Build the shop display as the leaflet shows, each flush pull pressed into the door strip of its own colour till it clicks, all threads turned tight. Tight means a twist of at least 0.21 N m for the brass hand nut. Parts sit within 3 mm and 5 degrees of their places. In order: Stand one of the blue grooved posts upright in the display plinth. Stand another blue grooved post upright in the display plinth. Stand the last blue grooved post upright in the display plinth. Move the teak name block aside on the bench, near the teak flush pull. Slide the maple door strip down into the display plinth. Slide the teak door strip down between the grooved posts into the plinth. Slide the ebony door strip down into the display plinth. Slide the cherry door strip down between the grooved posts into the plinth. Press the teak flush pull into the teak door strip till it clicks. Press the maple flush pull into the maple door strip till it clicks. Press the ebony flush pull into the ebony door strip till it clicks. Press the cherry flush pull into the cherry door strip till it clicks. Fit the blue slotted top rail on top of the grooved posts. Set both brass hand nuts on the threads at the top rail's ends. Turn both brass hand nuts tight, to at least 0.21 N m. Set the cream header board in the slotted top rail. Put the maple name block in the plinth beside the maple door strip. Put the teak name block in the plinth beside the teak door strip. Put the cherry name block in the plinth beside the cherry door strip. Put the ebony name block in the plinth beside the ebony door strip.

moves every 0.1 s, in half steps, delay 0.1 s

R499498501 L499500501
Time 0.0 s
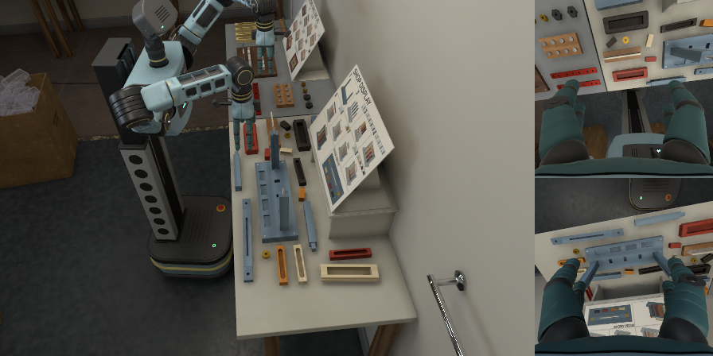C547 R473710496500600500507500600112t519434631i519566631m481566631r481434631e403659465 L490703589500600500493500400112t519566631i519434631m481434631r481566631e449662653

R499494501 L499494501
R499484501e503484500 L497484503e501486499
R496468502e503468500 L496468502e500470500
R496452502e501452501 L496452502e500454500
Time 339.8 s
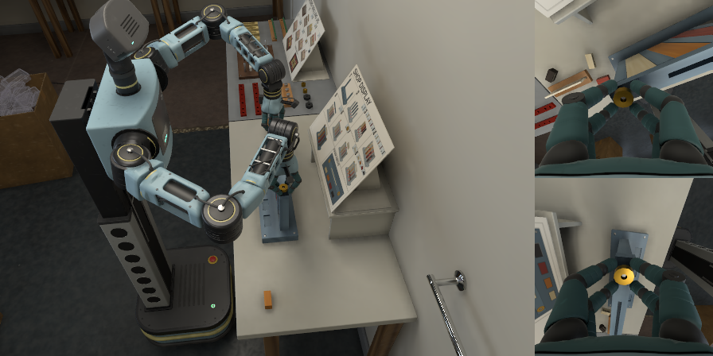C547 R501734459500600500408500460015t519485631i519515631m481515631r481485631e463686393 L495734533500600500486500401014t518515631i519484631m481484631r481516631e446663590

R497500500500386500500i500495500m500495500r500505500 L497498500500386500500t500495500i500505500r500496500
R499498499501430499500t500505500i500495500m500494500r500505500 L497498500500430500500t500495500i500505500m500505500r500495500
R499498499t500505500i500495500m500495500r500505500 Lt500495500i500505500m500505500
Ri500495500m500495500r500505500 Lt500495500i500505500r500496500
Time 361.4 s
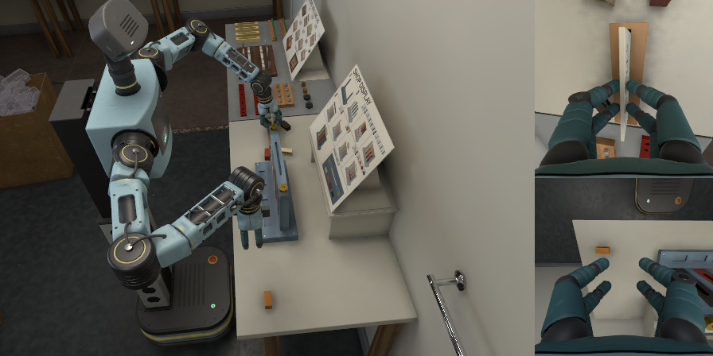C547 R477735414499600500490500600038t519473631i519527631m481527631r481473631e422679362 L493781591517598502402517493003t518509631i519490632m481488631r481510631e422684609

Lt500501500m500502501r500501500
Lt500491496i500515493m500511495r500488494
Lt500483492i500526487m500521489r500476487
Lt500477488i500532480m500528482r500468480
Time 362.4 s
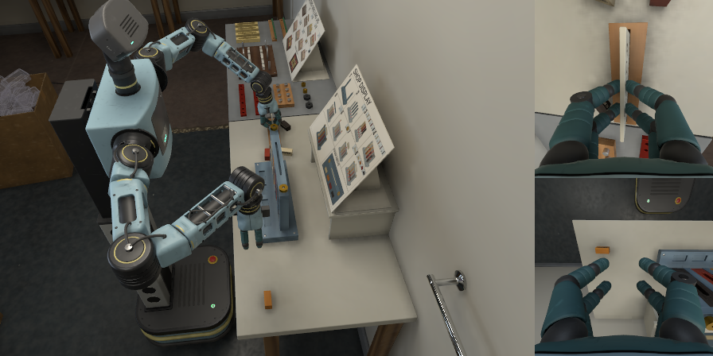C547 R478735414499600500490500600038t519473631i519527631m481527631r481473631e422679362 L493779591517599502402517493000t518507630i519492631m481491631r481507630e422684609

L499432499500502500500
L497420494501506501500
L495408479504524504500e486468509
L491398458510544507500
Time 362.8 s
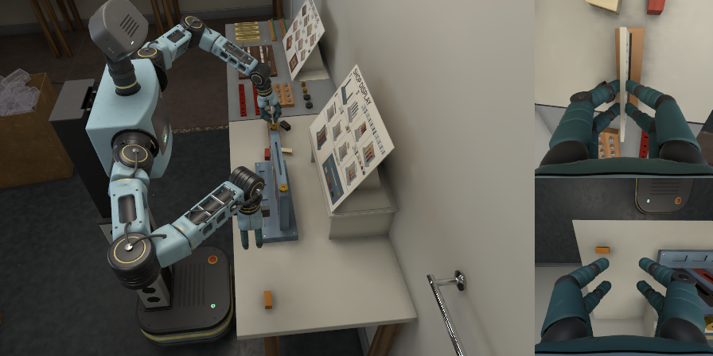C547 R477735414499600500490500600038t519473631i519527631m481527631r481473631e422679362 L493767590517599502401517497000t518507630i519492631m481491631r481507630e418680611

L487392432517570511500
L484392415523590514500
L482396406526604516500
L481402401530608518500
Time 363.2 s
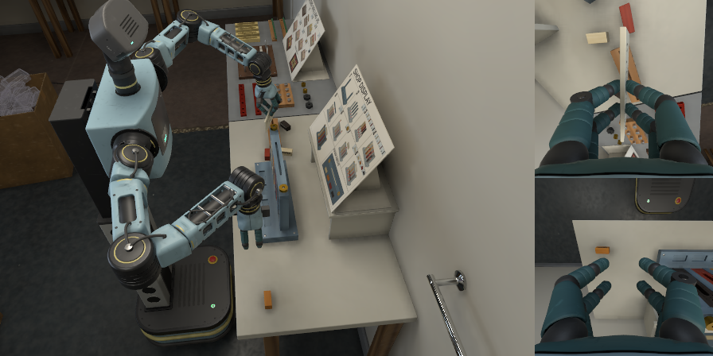C547 R477735414499600500490500600038t519473631i519527631m481527631r481473631e422679362 L491749577513599507411508544000t518507630i519492631m481491630r481507630e420675610

L484406401531610516500e556454471
L484410401533610515500
L487414401534610516500t500480489m500528482
L489416401536610515500
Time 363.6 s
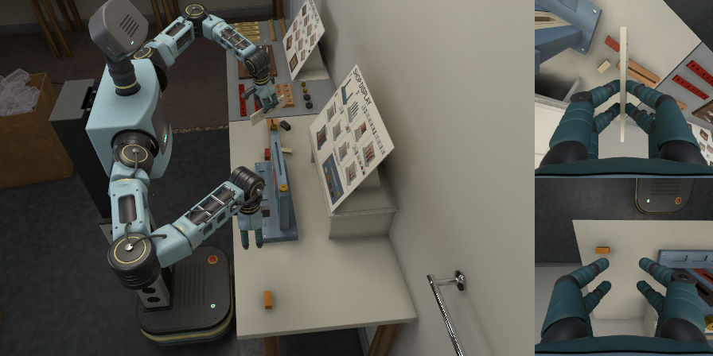C547 R478735414499600500490500600038t519473631i519527631m481527631r481473631e422679362 L489731559512597520464486592000t518507631i519492631m481491630r481507630e429667605

L491418400536610515500
L494422397533608515500e564446434
L495430390529608516500e561446425
L499442383522608518500e555454425
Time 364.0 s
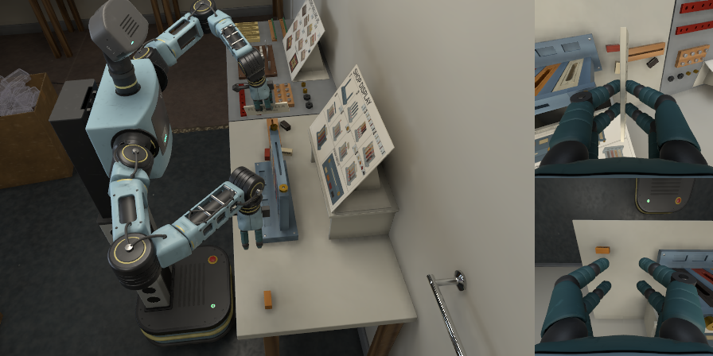C547 R478735414499600500490500600038t519473631i519527631m481527631r481473631e422679362 L488720543519594528520468593000t518507631i519492631m481492630r481507630e440658594

L499460371509610520500e551474430
L500480364498610523500e547492434
L500498361486606523500e544510442
L501512366479600522500e543524444
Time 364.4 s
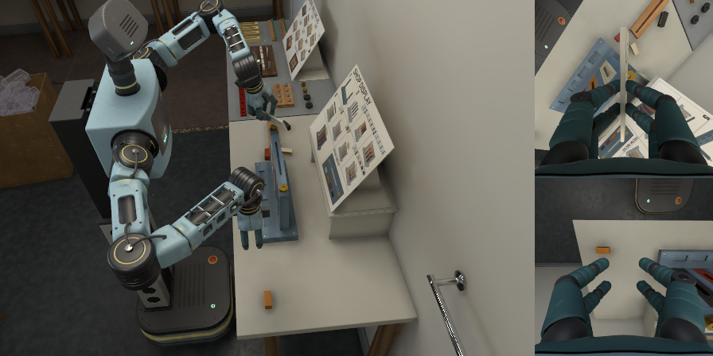C547 R477735414499600500490500600038t519473631i519527631m481527631r481473631e422679362 L489715516521597514581475554000t518507631i519492631m481492630r481507630e449655581

L503518378476588516500e537530453
L503520398478576512500
L503516422480558506500
L502514443484542502500
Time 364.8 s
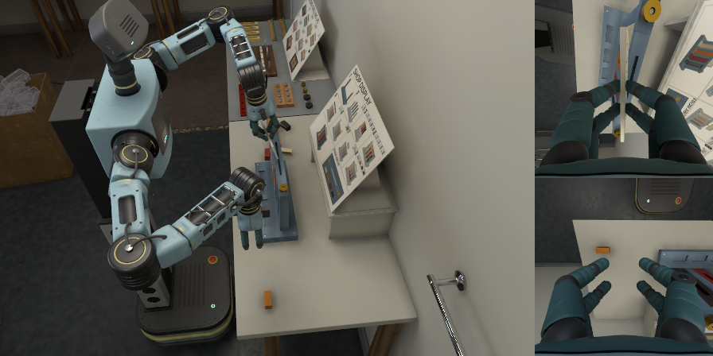C547 R478735414499600500490500600038t519473631i519527631m481527631r481473631e422679362 L490718500516599497597485519000t518507631i519492631m481492630r481507630e455660574

L499508469489524500500
L498504487
hold
hold
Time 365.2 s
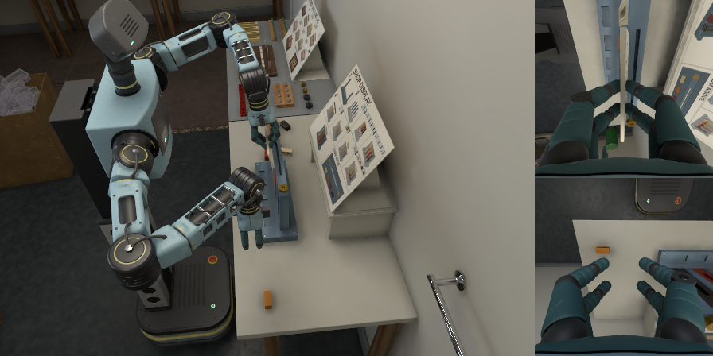C547 R478735414499600500490500600038t519473631i519527631m481527631r481473631e422679362 L490719495515598490599486509000t518507631i519492631m481492630r481507630e456662573

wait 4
Lm500528481
L499500504
hold
hold
hold
